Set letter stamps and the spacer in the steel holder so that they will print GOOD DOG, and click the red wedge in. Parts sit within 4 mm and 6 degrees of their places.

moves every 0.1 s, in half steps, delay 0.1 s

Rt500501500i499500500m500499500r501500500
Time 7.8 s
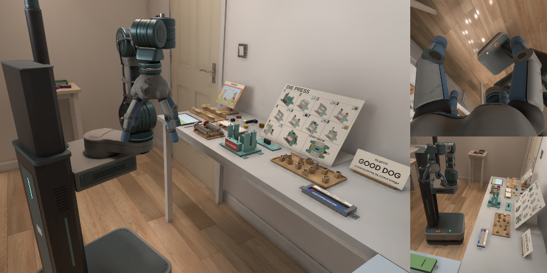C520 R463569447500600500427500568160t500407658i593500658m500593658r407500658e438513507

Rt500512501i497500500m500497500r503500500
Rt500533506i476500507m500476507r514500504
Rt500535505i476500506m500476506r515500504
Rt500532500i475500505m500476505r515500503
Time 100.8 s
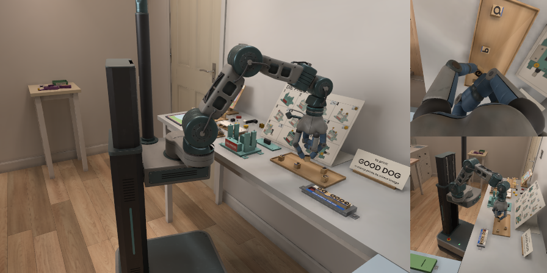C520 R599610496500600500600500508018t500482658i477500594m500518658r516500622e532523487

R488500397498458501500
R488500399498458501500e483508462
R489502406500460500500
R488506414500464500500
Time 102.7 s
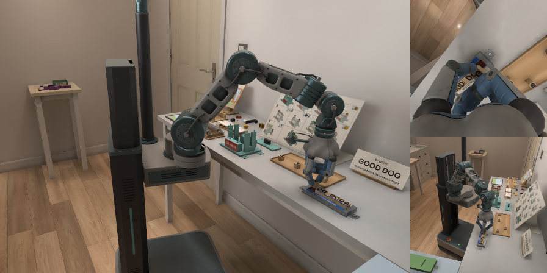C520 R596617463500600500584500554018t500482658i477500594m500518658r517500622e529527472

R500514500
R500512500
hold
R500504500
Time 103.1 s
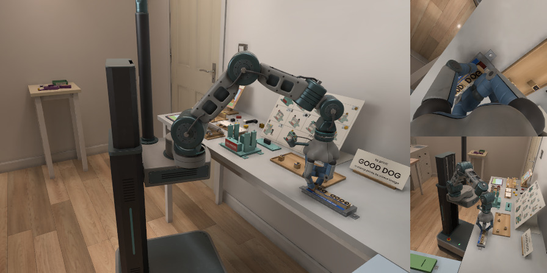C520 R596620463500600500584500554018t500482658i477500594m500518658r517500622e530527472

R503502501
R505504502
hold
R502504499
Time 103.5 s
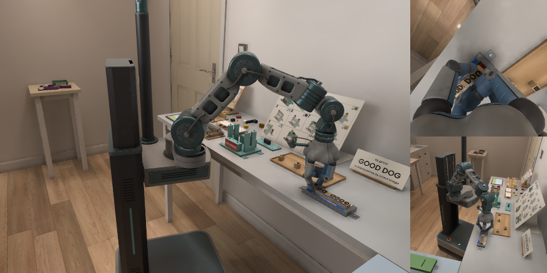C520 R596621463500600500584500554018t500482658i477500594m500518658r517500622e530528472

R502504499
R502506499
R501504497
hold
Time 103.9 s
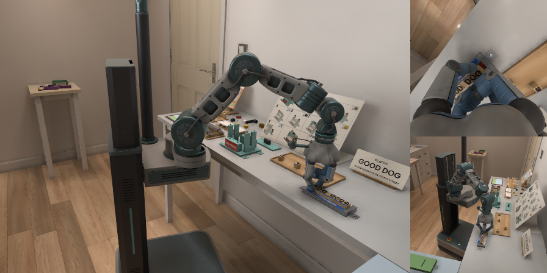C520 R597622463500600500584500554018t500481658i477500594m500518658r517500622e531528472

R501500497
hold
hold
hold
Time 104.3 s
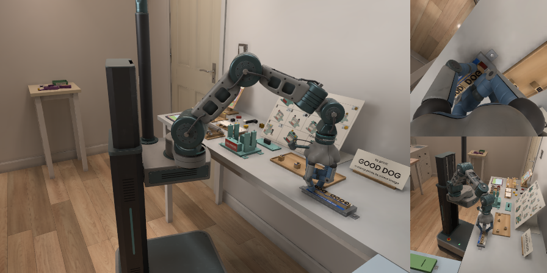C520 R597622462500600500584500554018t500481658i477500594m500518658r517500622e531528472

Rt500489499m500504500
Rt500484498m500506500
Rt500484497m500508500
Rt500497500m500503500
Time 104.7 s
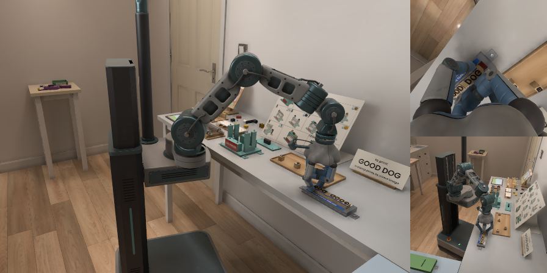C520 R597622462500600500584500554028t500473657i477500594m500520658r517500622e531528472

Rt500507501
Rt500511502m500498500
hold
hold
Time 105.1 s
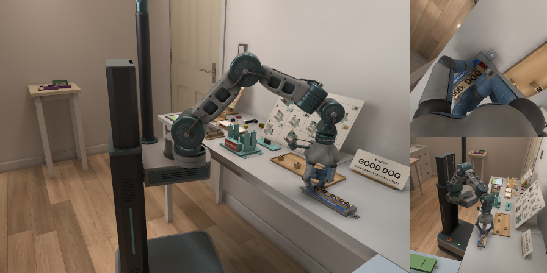C520 R597622462500600500584500554031t500473657i477500594m500523658r517500622e531528472

Rt500502500
Rm500500499
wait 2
Rt500492499m500508500
hold
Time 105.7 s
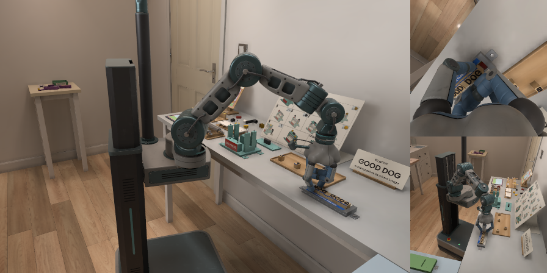C520 R597622462500600500584500554026t500478658i477500594m500522657r517500622e531528472

hold
Rt500497500
hold
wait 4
R500482500
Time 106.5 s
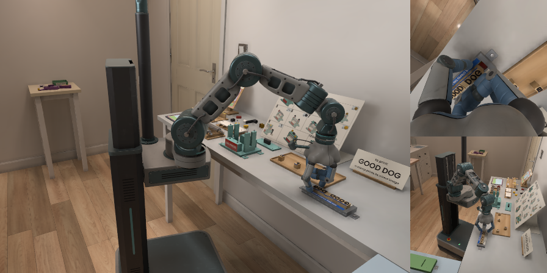C520 R597622462500600500584500554042t500469657i477500594m500530657r517500622e531528472

R499460503
R498434507
R495418519501502502500
R486430551503504503500
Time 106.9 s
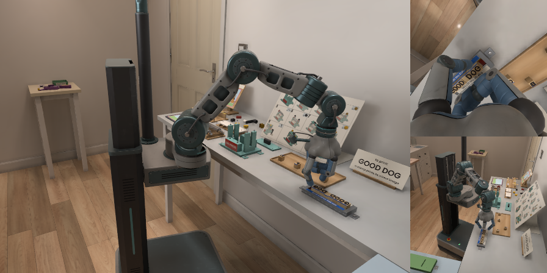C520 R596612463500600500584500554042t500469657i477500594m500530657r517500622e527524473

R477452584504506505500e475482525
R472468603506506504500e476484527
R470472610509506505500e480484525
R469474613509508505500e483486524
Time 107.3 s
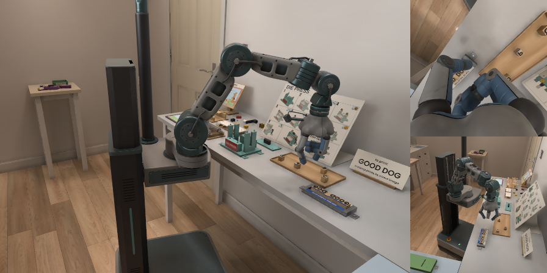C520 R592602478499600503586500550042t500469657i477500594m500530657r517500622e523521478

R470474615509508505500e485488523
R468474616509508505500
R470474615509508505500
R470474615509508505500
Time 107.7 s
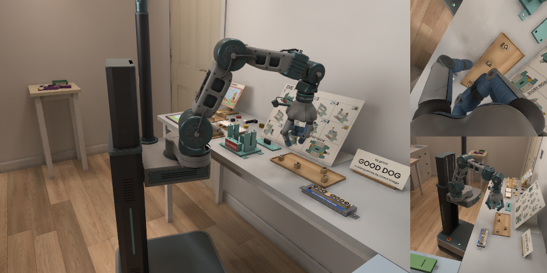C520 R585595506496600508589500545042t500469657i477500594m500530657r517500622e519517484

R467474614510506503500
R468478616510506505500
R468482616510508505500
R471486617510508505500
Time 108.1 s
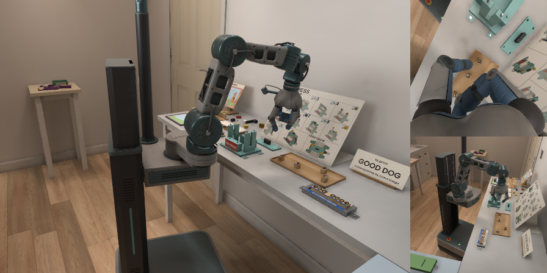C520 R578590530494599514592500540042t500469657i477500594m500530657r517500622e520515490

R469486618510508505500
R469490618510508505500
R469494618510508505500
R468498616512508504500
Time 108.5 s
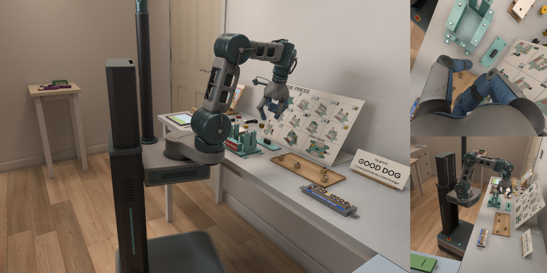C520 R572587552493598520594500535042t500469657i477500594m500530657r517500622e522515496

R470502615512508504500
R470506615512508504500e521512543
R471508617514508503500
R472508614514508503500
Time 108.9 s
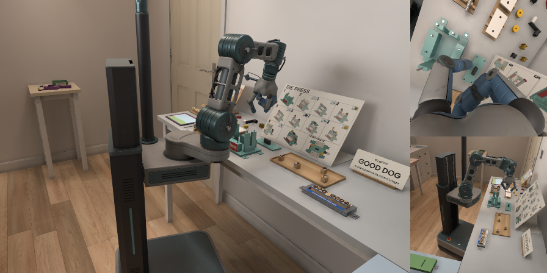C520 R565588577491596528596500529042t500469657i477500594m500530657r517500622e527516506

R474510615514508503500
R475514617514508503500
R476516615513510501500
R483518616513510501500
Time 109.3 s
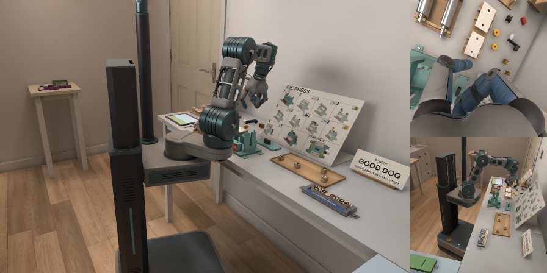C520 R559590602491593537597501523042t500469657i477500594m500530657r517500622e531518518

R488522617511508502500
R494524616511508500500
R497528617511508500500e519536581
R500530616511508500500
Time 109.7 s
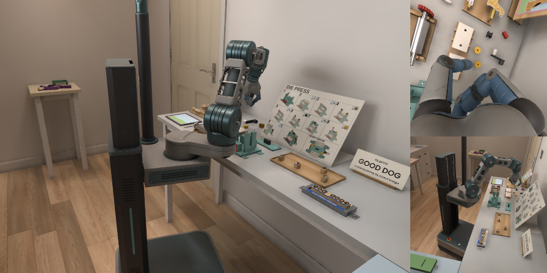C520 R556594627492589544599501517042t500469657i477500594m500530657r517500622e535522534

R502532615511506500500
R505534616511506500500
R506538614510506498500
R507550605508506499500
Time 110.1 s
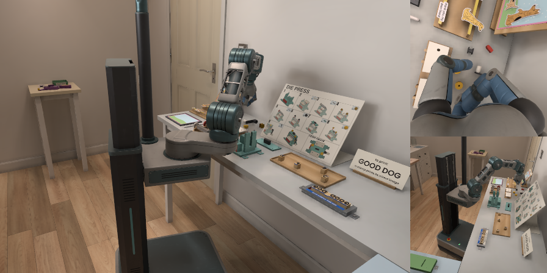C520 R555601652493586550599501513042t500469657i477500594m500530657r517500622e538531553

R503562595506506500500
R503564574506504498500
R502554549
R503534525
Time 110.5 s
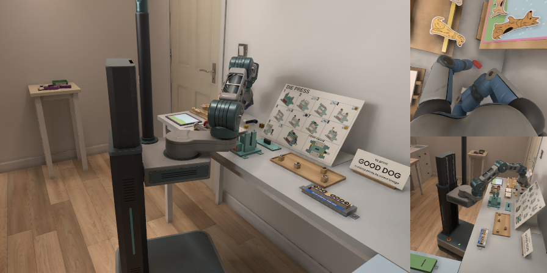C520 R555613672494584553600501509042t500469657i477500594m500530657r517500622e540541570

R504518511
R501506504
hold
hold
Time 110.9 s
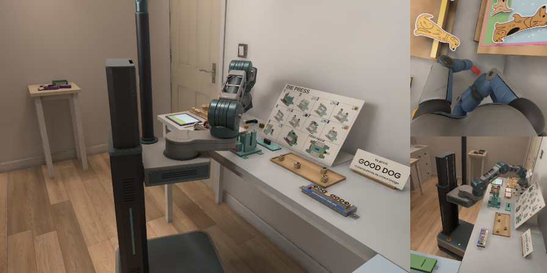C520 R555618676495584554600500509042t500469657i477500594m500530657r517500622e540544574

hold
hold
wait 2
R501516502500502500500
R501532504498504501500
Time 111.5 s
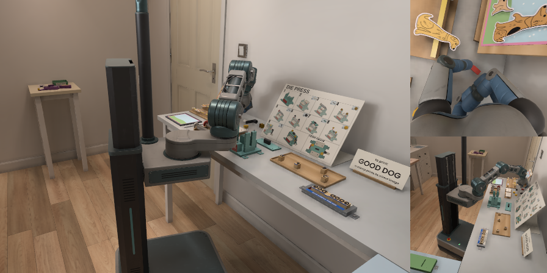C520 R556618676495584555600500509042t500469657i477500594m500530657r517500622e540544574

R500536506498504501500e499522509
R501530508
R500524504
R500514504
